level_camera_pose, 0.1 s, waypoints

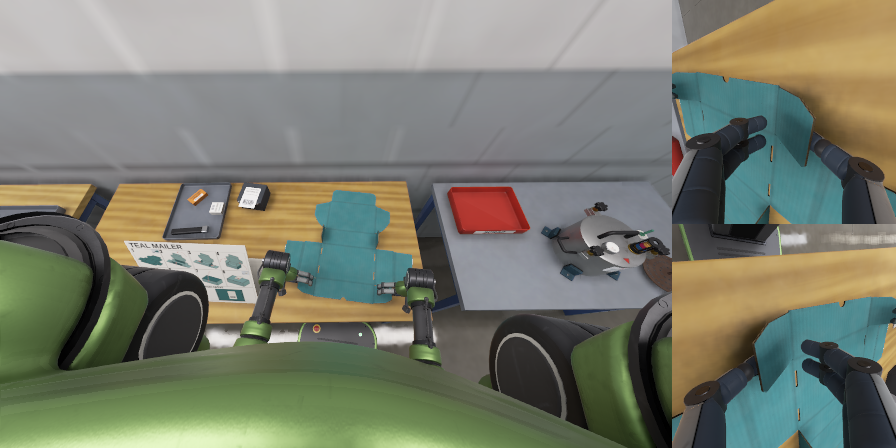R 200 939 178, -54 84 6, -83 -54 11, 38, tips 0 -28 146, 12 27 147, -12 27 147. L -130 939 221, 54 84 -7, -83 54 10, 37, tips 0 28 145, 12 -27 147, -12 -27 147. Base. Camera 983, 0 89 46, 100 0 0
R550735295446584506417446511038t500500500i500500500m500500500 L468735305554584493417554510037t500500500i500500500m500500500 B500500500

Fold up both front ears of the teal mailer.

R538727296446584506417445511037 L479727303554584494417554510037
